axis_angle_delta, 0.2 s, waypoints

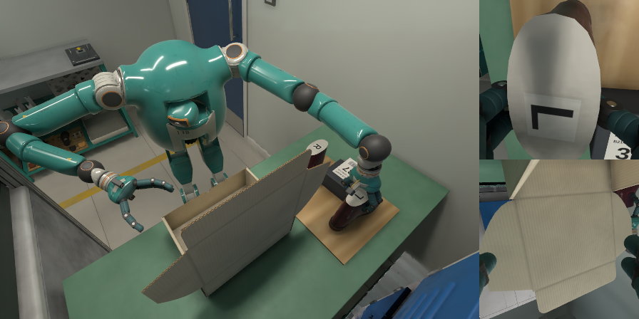R 460 -210 211, 75 63 -19, -63 77 10, 122, tips 0 -70 145, 12 69 147, -12 69 147. L 669 393 138, 11 11 -99, -97 -18 -13, 46, tips 0 34 145, 12 -30 146, -12 -28 146. Base. Camera 886 -110 808, -61 25 -75, 41 91 -3

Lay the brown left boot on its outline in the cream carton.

right position: 0.8 0.7 -1.4; rotation: 0.67 0.63 -0.40 24.5; gripper: 12.1; thumb: 0.0 0.0 0.0; index: 0.0 0.0 0.0; middle: 0.0 0.0 0.0
left position: -0.1 -0.1 2.3; rotation: 0.72 -0.69 -0.03 0.1; gripper: 3.1; thumb: 0.0 -2.5 -0.8; index: 0.0 2.0 -0.5; middle: 0.0 1.8 -0.5
